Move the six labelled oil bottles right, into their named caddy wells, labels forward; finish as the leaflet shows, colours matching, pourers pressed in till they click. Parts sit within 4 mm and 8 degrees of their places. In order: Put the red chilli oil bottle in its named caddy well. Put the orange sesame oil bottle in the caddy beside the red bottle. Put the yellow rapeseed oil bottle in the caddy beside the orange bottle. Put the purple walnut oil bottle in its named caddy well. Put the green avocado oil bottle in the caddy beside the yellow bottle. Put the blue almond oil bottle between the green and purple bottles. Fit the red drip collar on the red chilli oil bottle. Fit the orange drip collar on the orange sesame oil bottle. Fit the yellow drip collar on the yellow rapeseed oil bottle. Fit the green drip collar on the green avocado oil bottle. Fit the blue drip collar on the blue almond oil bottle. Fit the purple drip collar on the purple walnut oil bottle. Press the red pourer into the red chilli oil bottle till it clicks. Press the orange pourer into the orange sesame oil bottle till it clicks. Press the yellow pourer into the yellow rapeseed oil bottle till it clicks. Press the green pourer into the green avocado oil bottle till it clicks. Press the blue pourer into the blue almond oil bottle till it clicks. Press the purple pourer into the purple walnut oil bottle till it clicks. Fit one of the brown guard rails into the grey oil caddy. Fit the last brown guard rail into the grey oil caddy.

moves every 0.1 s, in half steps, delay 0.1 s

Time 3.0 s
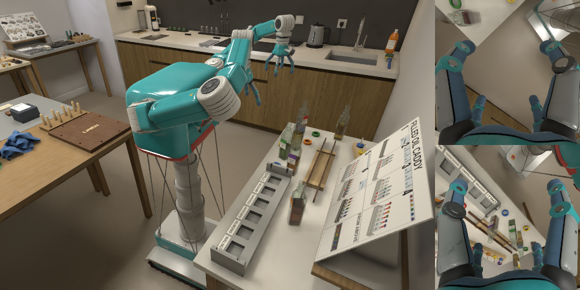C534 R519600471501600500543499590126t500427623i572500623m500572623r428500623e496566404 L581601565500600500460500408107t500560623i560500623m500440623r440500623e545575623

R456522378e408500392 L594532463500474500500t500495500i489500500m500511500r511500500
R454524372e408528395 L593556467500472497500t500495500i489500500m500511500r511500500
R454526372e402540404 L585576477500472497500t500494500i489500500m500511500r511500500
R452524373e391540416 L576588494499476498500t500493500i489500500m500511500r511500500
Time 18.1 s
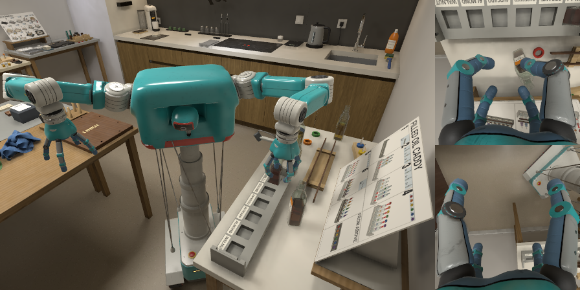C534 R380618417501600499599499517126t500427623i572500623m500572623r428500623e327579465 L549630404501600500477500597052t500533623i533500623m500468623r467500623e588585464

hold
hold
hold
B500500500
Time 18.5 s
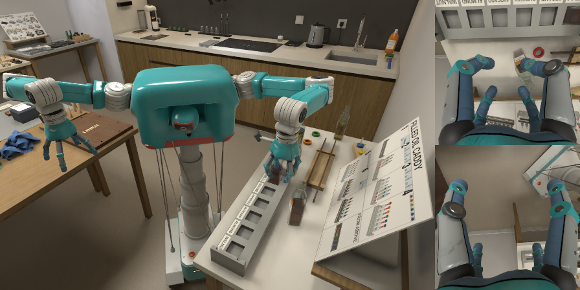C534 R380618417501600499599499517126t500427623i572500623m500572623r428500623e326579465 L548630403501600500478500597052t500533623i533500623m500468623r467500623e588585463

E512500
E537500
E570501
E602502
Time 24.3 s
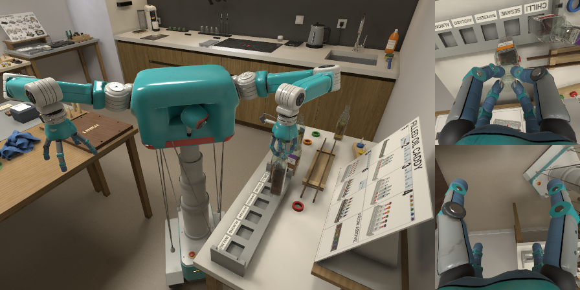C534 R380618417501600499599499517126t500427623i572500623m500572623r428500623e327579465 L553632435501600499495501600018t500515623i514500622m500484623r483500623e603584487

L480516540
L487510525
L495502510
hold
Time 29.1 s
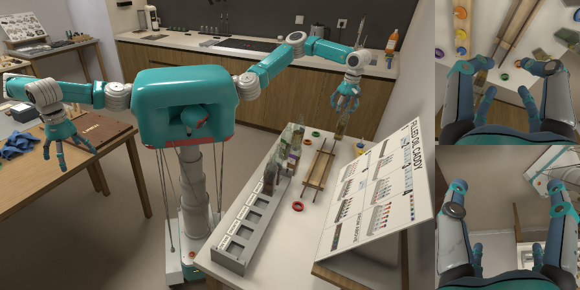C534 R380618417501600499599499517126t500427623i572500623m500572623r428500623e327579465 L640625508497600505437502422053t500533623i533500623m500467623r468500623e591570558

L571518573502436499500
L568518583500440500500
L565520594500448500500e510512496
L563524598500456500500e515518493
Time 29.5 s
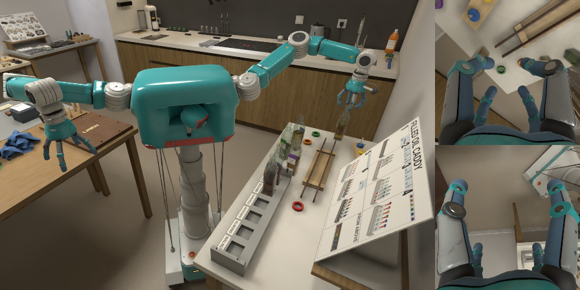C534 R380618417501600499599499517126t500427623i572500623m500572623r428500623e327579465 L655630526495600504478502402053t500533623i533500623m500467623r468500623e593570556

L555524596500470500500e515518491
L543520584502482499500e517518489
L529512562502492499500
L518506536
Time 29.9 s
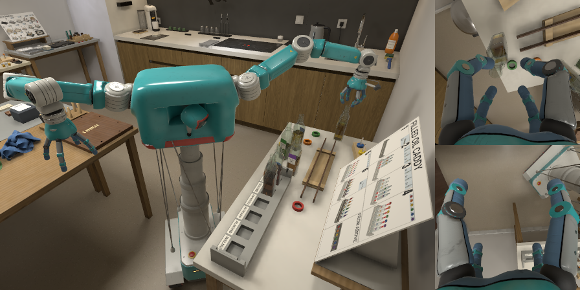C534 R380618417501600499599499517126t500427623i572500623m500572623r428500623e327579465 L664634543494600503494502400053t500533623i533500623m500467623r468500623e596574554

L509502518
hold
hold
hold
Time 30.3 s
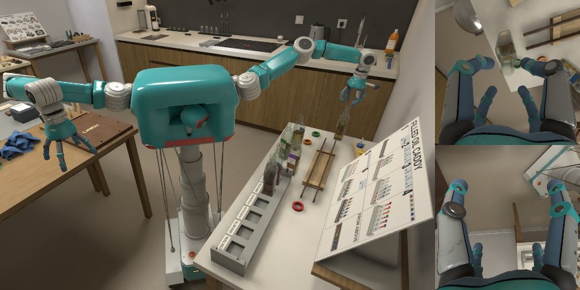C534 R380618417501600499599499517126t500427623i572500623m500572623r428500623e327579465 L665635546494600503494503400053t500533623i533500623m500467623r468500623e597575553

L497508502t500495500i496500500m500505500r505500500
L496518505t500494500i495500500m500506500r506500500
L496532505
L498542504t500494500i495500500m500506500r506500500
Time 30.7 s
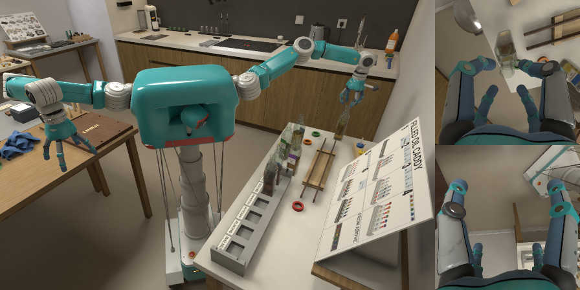C534 R380618417501600499599499517126t500427623i572500623m500572623r428500623e327579465 L665639546494600503494503400043t500528623i529500623m500472623r472500623e596576554

L498538501t500494500i495500500m500506500r506500500
L500524500t500494500i495500500m500506500r506500500
L500510500t500494500i495500500m500506500r506500500
Lt500494500i495500500m500506500r506500500
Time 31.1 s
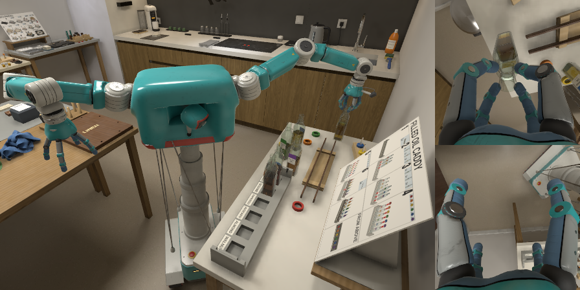C534 R380618417501600499599499517126t500427623i572500623m500572623r428500623e327579465 L664645546494600503494503400030t500521623i524500623m500478624r478500624e597577554

Lt500494500i495500500m500506500r506500500
Lt500494500i495500500m500506500r506500500
Lt500499500i495500500m500506500r506500500
Li495500500m500501499r501500499
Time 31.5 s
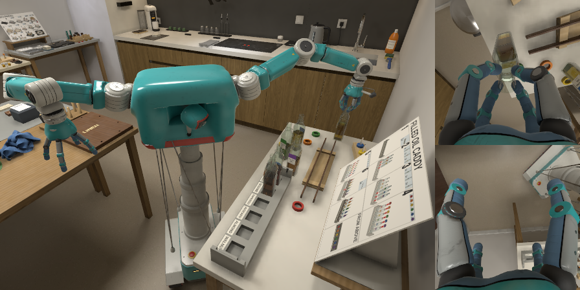C534 R380618417501600499599499517126t500427623i572500623m500572623r428500623e327579465 L664645546494600503494503400021t500516624i519500623m500482624r483500624e597577554

Lt500500499i495500500
Lt500492497i494500497m500509496r509500496
Lt500486494i486500492m500519491r519500491
L498498501t500484492i482500490m500522489r523500488
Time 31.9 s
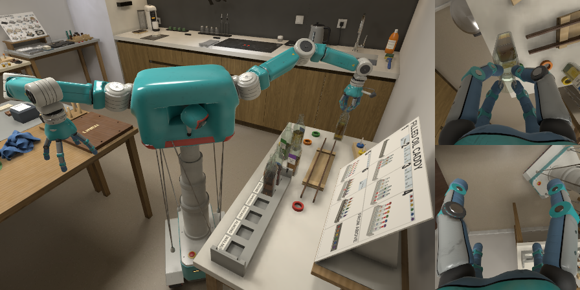C534 R380618417501600499599499517126t500427623i572500623m500572623r428500623e327579465 L664645546494600503494503400020t500516624i517500623m500483624r484500624e597577554

L498492501
L500484500r521500489
L498466497t500485492i481500490m500522488r522500488
L495446492t500483491i479500488m500524486r524500486
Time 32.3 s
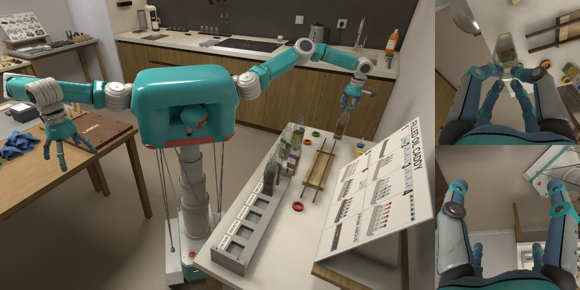C534 R380618417501600499599499517126t500427623i572500623m500572623r428500623e327579465 L664642546494600503494503400019t500515623i517500623m500483623r485500624e596576554

L487430475t500482490i477500486m500527485r526500484
L478424453t500481489i476500485m500528483r527500483
L466430427e485480507
L454438404e489482505
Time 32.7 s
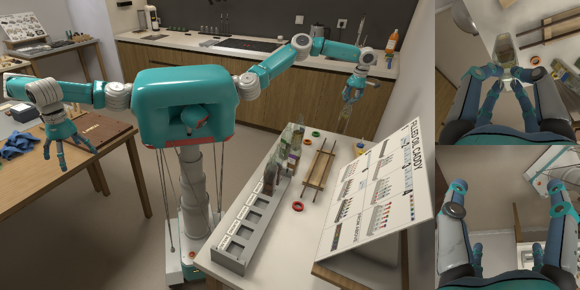C534 R380618417501600499599499517126t500427623i572500623m500572623r428500623e327579465 L660628536494600503494503400018t500515623i516500623m500484624r485500624e593571556

L446448390e492482498
L439458387e499486491
L436470385e505494485
L432478387e511496479
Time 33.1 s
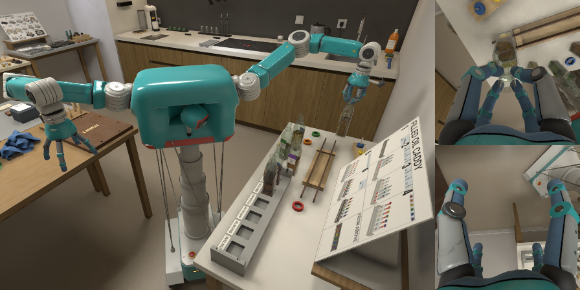C534 R380618417501600499599499517126t500427623i572500623m500572623r428500623e327579465 L647620511495600503494503400018t500515623i516500623m500484624r485500624e593568554

L429484389500498500500e516500473
L424490389e520504468
L421496391500498500500e525510464
L421500396
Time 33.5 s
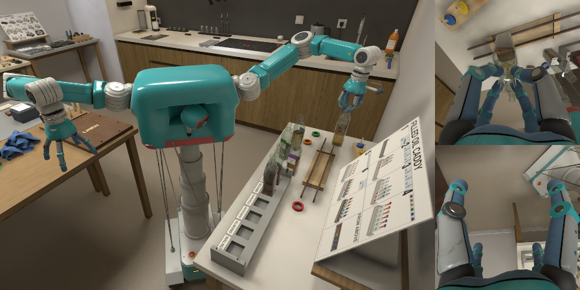C534 R380618417501600499599499517126t500427623i572500623m500572623r428500623e327579465 L631618487495600503495503400018t500515623i516500623m500484624r485500624e597569548

L418504398497498499500
L413508398
L413510401500496500500
L411512402500496500500
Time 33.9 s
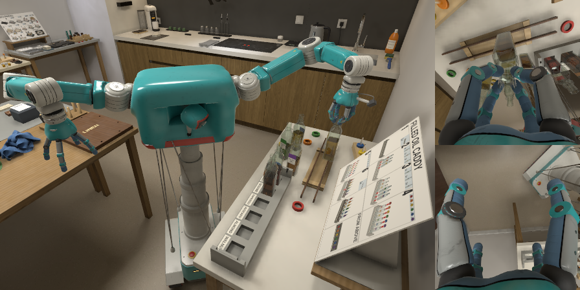C534 R380618417501600499599499517126t500427623i572500623m500572623r428500623e327579465 L613621464495600503497503400018t500515623i516500623m500484624r485500624e604573534

L411512402499498498500
L409510403499498498500
L409510403497498499500
L410510405e500532387
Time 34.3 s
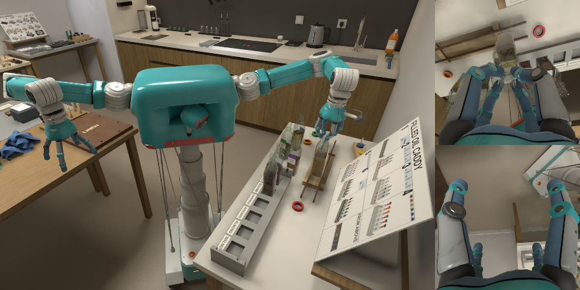C534 R380618417501600499599499517126t500427623i572500623m500572623r428500623e327579465 L593624443496600502498502400018t500515623i516500623m500484624r485500624e608582512

L405510408
L400510411499498498500
L394514424
L388516440
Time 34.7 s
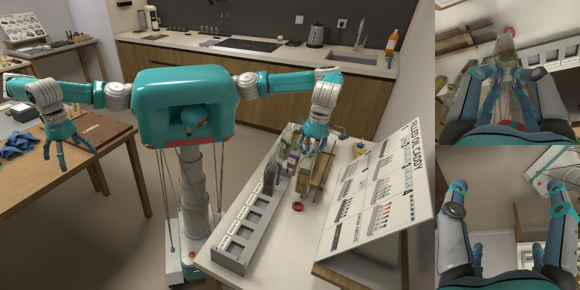C534 R380618417501600499599499517126t500427623i572500623m500572623r428500623e327579465 L572628423496600502499502400018t500515623i516500623m500484624r485500624e604588487

L388518464
L392518489
L407516513
L427514526m499527483
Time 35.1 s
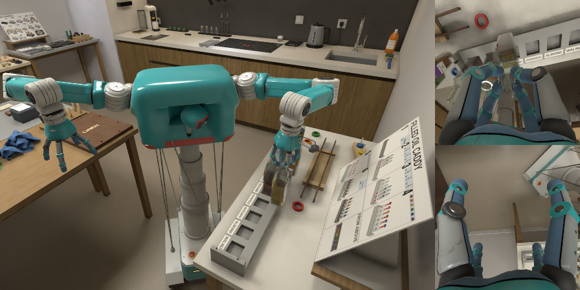C534 R380618417501600499599499517126t500427623i572500623m500572623r428500623e327579465 L549633419497600502499502400018t500515623i516500623m500484624r485500624e597591473

L449510527
L469506522
L485500514
L494498506
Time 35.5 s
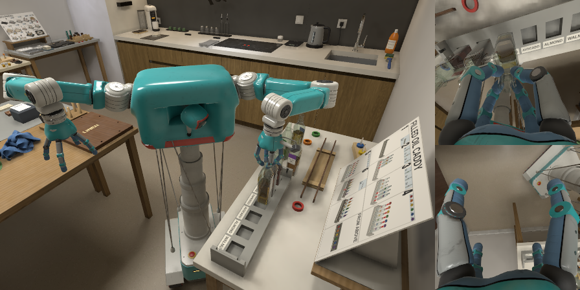C534 R380618417501600499599499517126t500427623i572500623m500572623r428500623e327579465 L541635424496600502499502400018t500515623i516500623m500484624r485500624e596592471

hold
Lm499527483
Lm499527483
L501494502501500502500m499527483
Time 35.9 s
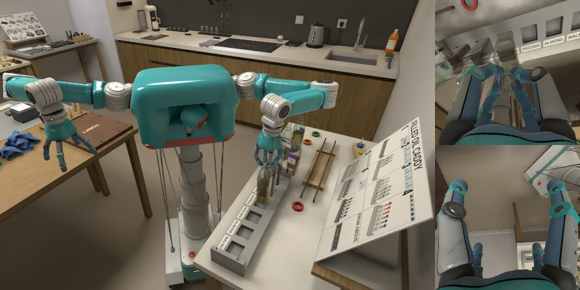C534 R380618417501600499599499517126t500427623i572500623m500572623r428500623e327579465 L540635424496600502499502400018t500515623i516500623m500484624r485500624e596593471

L501496502503500505500m499527483
L500498500503502508500m499527483
L500500500503502508500m499527483
L500502500m499527483
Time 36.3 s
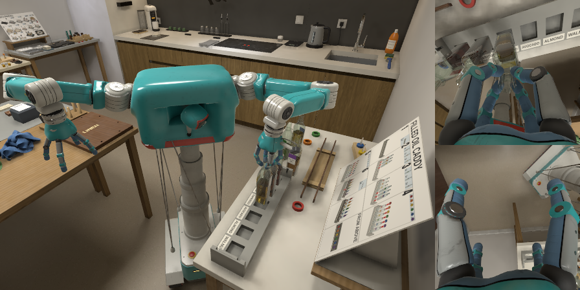C534 R380618417501600499599499517126t500427623i572500623m500572623r428500623e327579465 L541636423491600504498504400018t500515623i516500623m500484624r485500624e596594472

L499506503501500502500m499527483
L499514503m498527483
L499522503m498527483
L499522503m498527483
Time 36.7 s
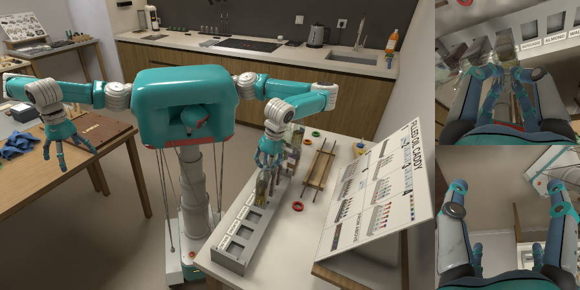C534 R380618417501600499599499517126t500427623i572500623m500572623r428500623e327579465 L541640424491599505498504400018t500515623i516500623m500484624r485500624e597596472

L498516501m498527483e501502502
L498510501m498527483
Lm498527483
L501498502m498527483
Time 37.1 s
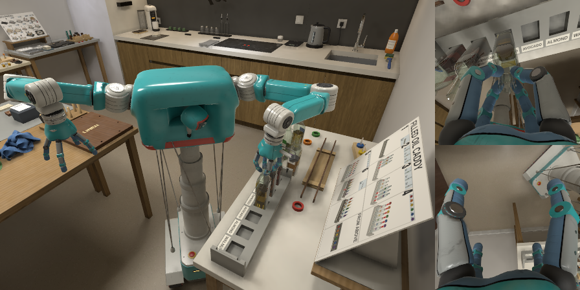C534 R380618417501600499599499517126t500427623i572500623m500572623r428500623e327580465 L540643423491599504498504400018t500515623i516500622m500484624r485500624e597596472

Lm498527483
Lm498527483
Lt500490495i487500494m499515493r515500493
Lt500499500i499500500m500501500r501500500
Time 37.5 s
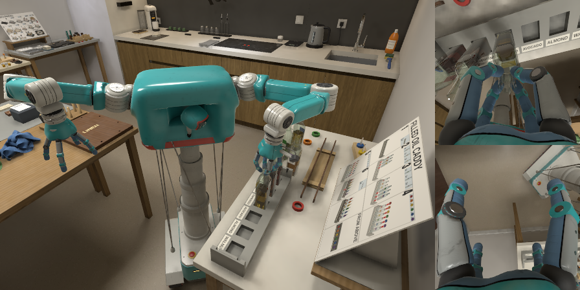C534 R380618417501600499599499517126t500427623i572500623m500572623r428500623e327580465 L541643423491599504498504400018t500515623i516500622m500484624r485500624e597596472

L501494502t500502500i501500500m500499500r499500500
L500492500t500503500i503500500m500498500r498500500
L500486500t500504499i503500499m500497499r497500499
L498476501t500508500i508500500m500493499r492500499
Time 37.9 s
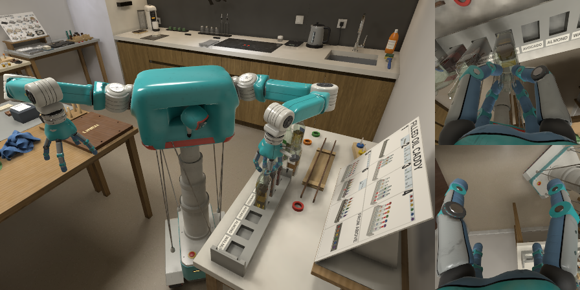C534 R380618417501600499599499517126t500427623i572500623m500572623r428500623e327580465 L541642423491599504498504400025t500518624i519500623m500481624r482500624e597595472

L500456504t500515500i515500500m500484498r484500499
L504434507500502500500i512500501m500484499r486500500
L514420519500508500500i508500500m500490499
L531420542499518498500m500497500
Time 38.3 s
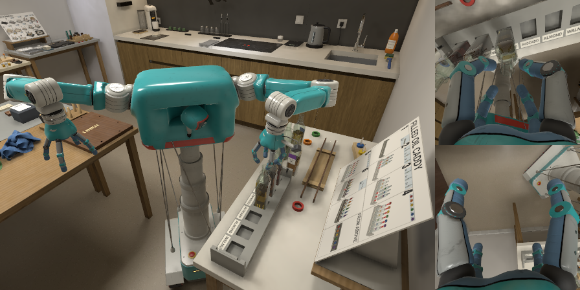C534 R380618417501600499599499517126t500427623i572500623m500572623r428500623e327580465 L542629425491599505496504400053t500532624i531500623m500466623r468500624e597590473

L546434563498530497500r499500500
L559456576498544497500
L565480582498550497500m500501500
L567502585497552495500
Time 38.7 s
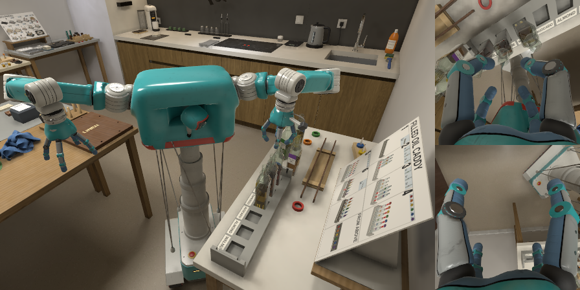C534 R380618417501600499599499517126t500427623i572500623m500572623r428500623e327580465 L554619440495600504467502406053t500533624i532500623m500467623r467500624e604585490

L565518587497552495500
L563528586496554498500e515468634
L563534583496552498500
L563538583496550498500
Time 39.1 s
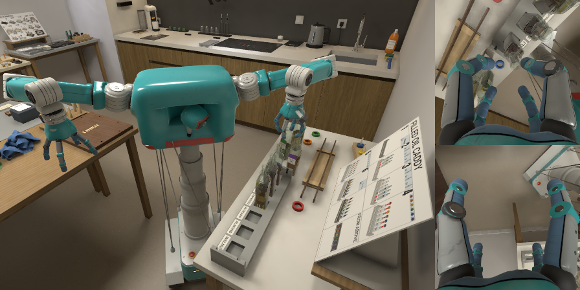C534 R380617417501600499599499517126t500427623i572500623m500572623r428500623e327579465 L568625458499600502433501425053t500533624i532500623m500467623r467500624e608578518

L558540579497542499500
L553536571497530499500
L543528554498518501500
L529516536
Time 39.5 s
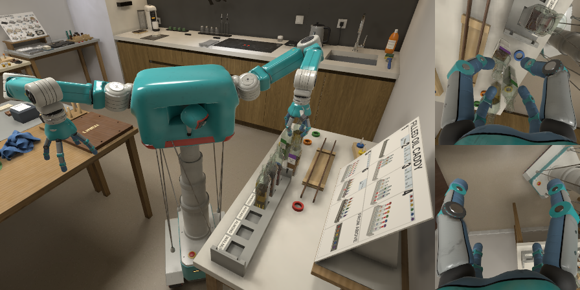C534 R380618417501600499599499517126t500427623i572500623m500572623r428500623e327579465 L580633473500600500418500443053t500533624i532500623m500467623r467500624e599568543

L516508518500502500500
L505502508
hold
hold
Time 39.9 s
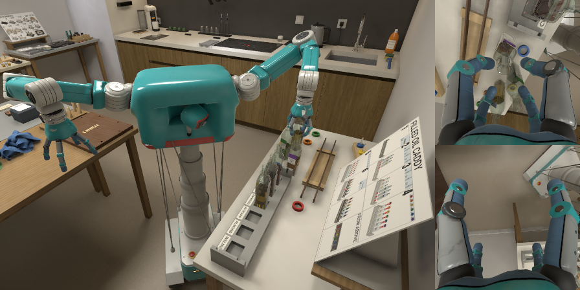C534 R380618417501600499599499517126t500427623i572500623m500572623r428500623e327579465 L582635476500600500417500444053t500533624i532500623m500467623r467500624e596567546

hold
L503506498t500494499i495500500m500504500r506500499
L508516497
L509532499t500494500r506500500
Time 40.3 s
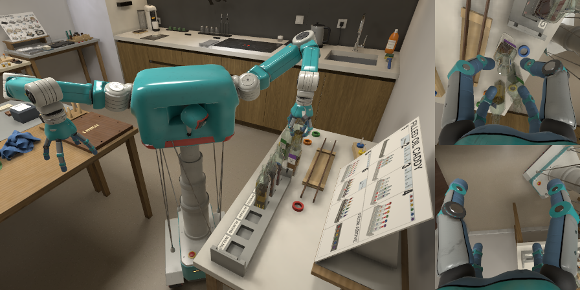C534 R380618417501600499599499517126t500427623i572500623m500572623r428500623e327579465 L583637476500600500417500444047t500529623i530500623m500469623r471500623e597567545

L504544500t500496500i495500500m500504500r505500500
L503538501t500496500i495500500m500504500r504500500
L500524500t500495500m500504500r505500500
L498510501t500495500i495500500m500504500r505500500
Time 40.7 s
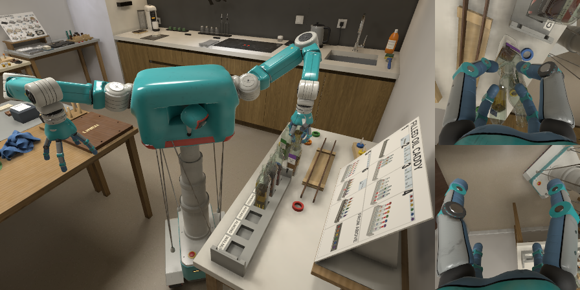C534 R380618417501600499599499517126t500427623i572500623m500572623r428500623e327579465 L584645475500600500417500444038t500524623i525500623m500473623r476500623e598568543

Lt500496500i495500500m500504500r505500500
Lt500495500m500504500r505500500
Lt500495500i495500500m500504500r505500500
Lt500495500i495500500m500504500r505500500
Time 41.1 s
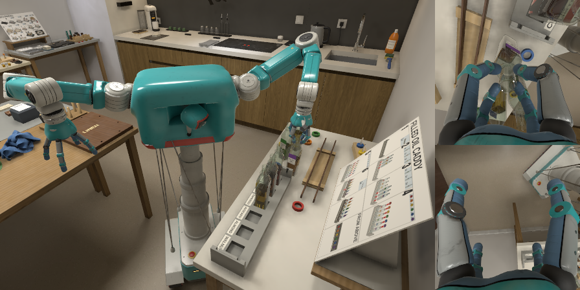C534 R380618417501600499599499517126t500427623i572500623m500572623r428500623e327579465 L583645475500600500417500444028t500518623i520500623m500477623r481500623e598568542

Lt500495500i495500500m500504500r505500500
Lt500501500i495500500m500504500r501500500
Lt500501500i499500500m500504501
Li500500499m500504500
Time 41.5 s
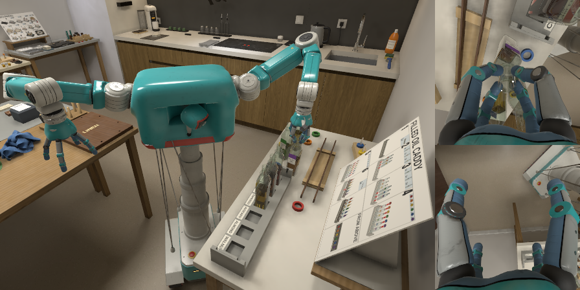C534 R380618417501600499599499517126t500427623i572500623m500572623r428500623e327579465 L583645475500600500417500444023t500518623i517500624m500481623r482500624e598568542

Lm500503500
L503500501t500492497i488500495m500509495r512500495
Lt500487494i480500491m500517491r520500490
Lt500486493i479500490m500518490r521500489
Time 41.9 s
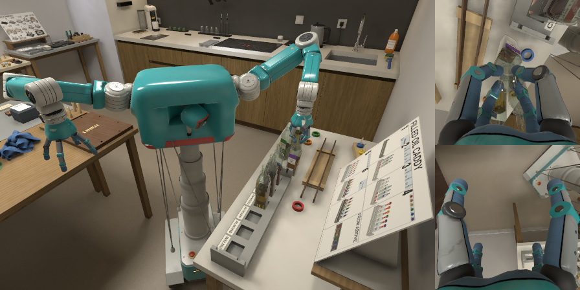C534 R380618417501600499599499517126t500427623i572500623m500572623r428500623e327579465 L584645475500600500417500444020t500516623i516500623m500483623r483500623e598568542

Li481500490m500517491
hold
hold
L500488500
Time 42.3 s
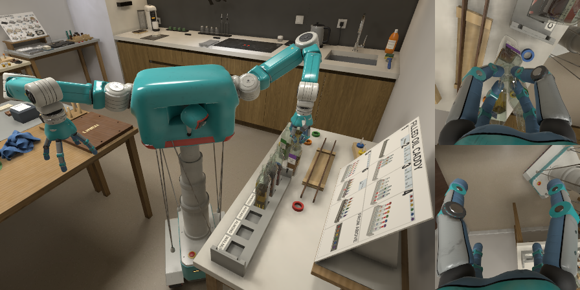C534 R380618417501600499599499517126t500427623i572500623m500572623r428500623e327579465 L584645475500600500417500444019t500516623i515500623m500483623r484500623e598568542

L500476500
L500456500t500487493i480500488m500518490r521500488
L499436498500502500500t500485492i477500487m500520489r523500487
L501412490500506500500t500484491i475500485m500522487r525500485
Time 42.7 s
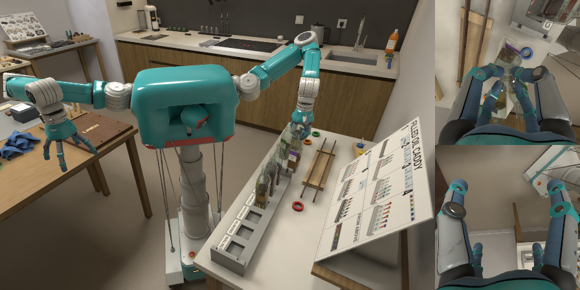C534 R380618417501600499599499517126t500427623i572500623m500572623r428500623e327579465 L584637475500600500417500444019t500516623i515500623m500484623r484500623e597567545

L501398478500510500500t500483490i474500484m500523486r526500484e511512491
L500402462500516500500e526524463
L500414443500522500500
L497434424500526500500
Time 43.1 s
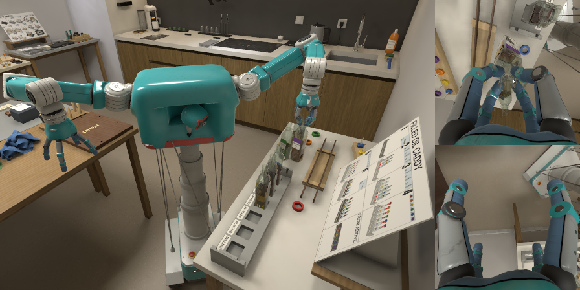C534 R380618417501600499599499517126t500427623i572500623m500572623r428500623e327579465 L584617467500600500411500454018t500515623i515500623m500484622r484500623e602571537

L492454408500530500500
L487478395499536498500
L477496387499540498500e513550358
L465510387499542498500e496542364
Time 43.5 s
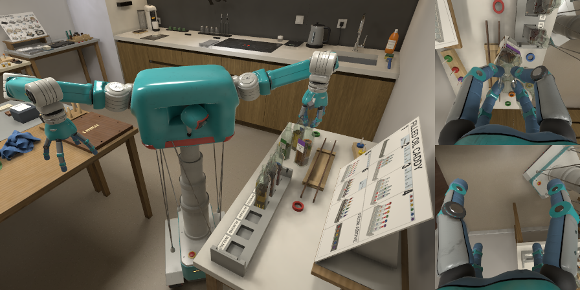C534 R380618417501600499599499517126t500427623i572500623m500572623r428500623e327579465 L581612445500600500402500479018t500515623i515500623m500484622r484500623e608582508

L454520392499542498500e481528378
L444526398500542500500e470508394
L437528402500542500500e461506399
L431530408497542499500e455506405
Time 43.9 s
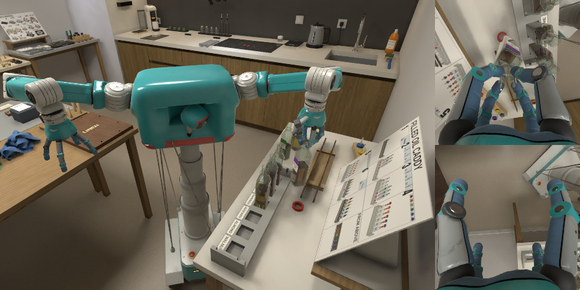C534 R380618417501600499599499517126t500427623i572500623m500572623r428500623e327579465 L570618422500600501401500510018t500515623i515500623m500484622r484500623e602586483

L425532413497542499500e450500416
L419526419498542501500
L414524422498542501500
L410522424498540501500
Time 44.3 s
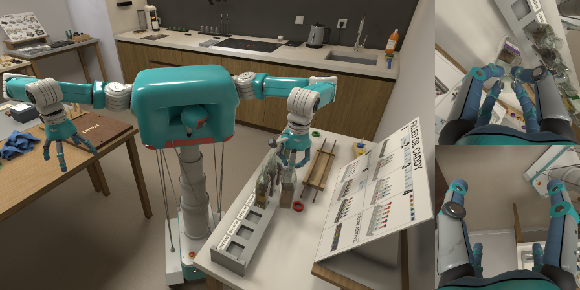C534 R380618417501600499599499517126t500427623i572500623m500572623r428500623e327579465 L552626403500600500409500541018t500515623i515500623m500484622r484500623e589587464

L407520426500540500500i474499483r526499483
L402518429497538499500
L400518430497532499500
L404516437498524501500
